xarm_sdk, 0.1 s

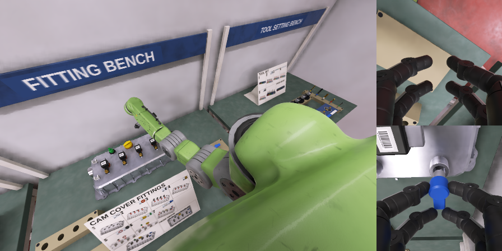R 626 -200 134, -4 -32 -95, 99 -12 0, 19, tips 19 -17 146, 18 18 146, -18 10 144, -18 -10 144. L 152 491 167, 0 0 -100, -41 91 0, 16, tips 18 16 147, 18 -16 147, -18 -16 147, -18 17 147. Base. Head -38 52. Camera 93 -46 814, 49 -38 -78, -61 -79 0
right.set_servo_cartesian([625.8, -199.8, 133.6, -180.0, 19.0, 83.1])
right.set_gripper_position(128)
right.move_thumb(18.8, -17.4, 146.2)
right.move_index(18.4, 17.6, 146.5)
right.move_middle(-18.4, 10.5, 143.7)
right.move_ring(-18.4, -10.2, 143.8)
left.set_servo_cartesian([152.5, 490.8, 166.7, 179.9, -0.2, -155.7])
left.set_gripper_position(109)
left.move_thumb(18.5, 16.0, 146.6)
left.move_index(18.4, -16.2, 146.5)
left.move_middle(-18.4, -16.1, 147.0)
left.move_ring(-18.4, 16.7, 147.1)
base.move(0.0, 0.0, 0.0)
head.move(-37.9, 51.6)

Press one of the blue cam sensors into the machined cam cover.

right.set_servo_cartesian([625.7, -199.4, 129.8, -180.1, 18.9, 83.0])
right.set_gripper_position(26)
right.move_thumb(18.8, -9.4, 143.2)
right.move_index(18.4, 5.6, 142.5)
right.move_middle(-18.4, 2.3, 139.8)
right.move_ring(-18.4, -4.2, 140.8)
left.set_servo_cartesian([152.7, 491.0, 166.6, 179.9, -0.2, -155.7])
left.set_gripper_position(113)
left.move_thumb(18.5, 16.3, 146.8)
left.move_index(18.4, -16.6, 146.8)
left.move_middle(-18.4, -16.0, 147.0)
left.move_ring(-18.4, 17.0, 147.4)
base.move(0.0, -0.2, 0.0)
